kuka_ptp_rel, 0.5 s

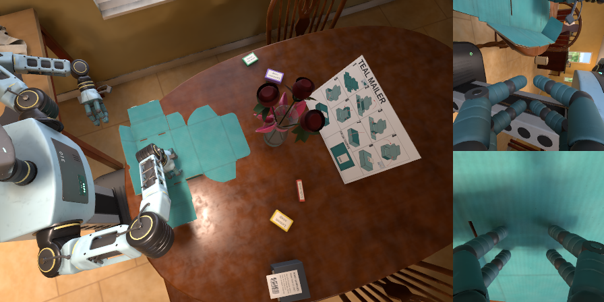R joints 110 12 -123 113 85 -58 10, 393 -12 767, 21 0 -98, -1 100 0, 49, tips 18 -33 131, 19 32 131, -19 33 131, -19 -33 131. L joints 84 132 -122 133 140 -73 64, 169 249 828, 2 -93 -37, 0 -37 93, 7, tips 19 13 129, 19 -10 127, -19 -10 127, -19 9 127. Torso joints 577. Base. Camera 511 -300 1825, 10 25 -96, 94 -34 1

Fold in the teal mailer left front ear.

R: PTP_REL {A1 0.28, A2 -0.50, A3 -0.80, A4 -0.04, A5 -0.07, A6 0.87, A7 0.40}
R: GRIP(50.1)
R: SET_index({index_x 0.0, index_y 1.0, index_z 0.4})
L: PTP_REL {A1 11.91, A2 -21.32, A3 -9.90, A4 -6.68, A5 5.23, A6 13.76, A7 4.75}
L: GRIP(20.3)
L: SET_thumb({thumb_x 0.0, thumb_y 11.9, thumb_z 5.7})
L: SET_index({index_x 0.0, index_y -20.0, index_z 8.5})
L: SET_middle({middle_x 0.0, middle_y -18.6, middle_z 8.6})
L: SET_ring({ring_x 0.0, ring_y 20.2, ring_z 8.7})
SET_torso({t1 3.1})
